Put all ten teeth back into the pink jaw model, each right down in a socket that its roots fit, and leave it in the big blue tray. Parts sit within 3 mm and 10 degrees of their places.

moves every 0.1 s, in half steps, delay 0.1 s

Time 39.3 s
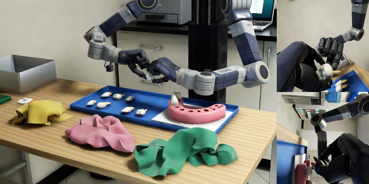C519 R503611618550551430587471541000t516536624i516556625m507545563r490543556l478542551e445592715 L507610611435552555541585468018t515476624i515430625m507457573r490460565l479461559e606616621

R498498507t500499500i500501500 L502498499t501488497i502511497m500500497r500500497l501500497
R494494514t500498500i500502500 L504494493m500500497r500500497l501500497
R491492519t501500500i501500500 L508488483498500501500i501512497m500500497r500500497l500500498e507488479
R491492519504506501500t500499500i500501500 L514480477493500498500m500500497r500500497l500500498
R491492519513510501500t500493500i499508500m500500502r500498502l500499501 L520474474488498495500
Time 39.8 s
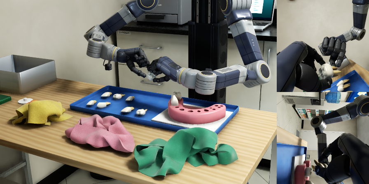C519 R501610621549552430587471540003t516534624i517558626m507545562r490543556l478542551e445592718 L508608608435553554541585467017t516475624i516431625m507457568r490460560l479461554e607615619

R485492519521516500500t499487500i498515500m500499507r500498506l501498505e487474529 L532468466481496491500i501511498m500500497r500499497l500499498
R481492520525522501500i499513500m500499505r500500505l500499503e484466532 L543468461474494489500
R474494520528524502500m499499507r500500503l501499505e485464534 L552468456471494487500
R472498518528524502500m499500506r500500502l501499504e487464529 L556472455471496487500t500488498m500499498r500499499l500499499
R469500515528524502500r500500502e486462523 L560476454471496487500
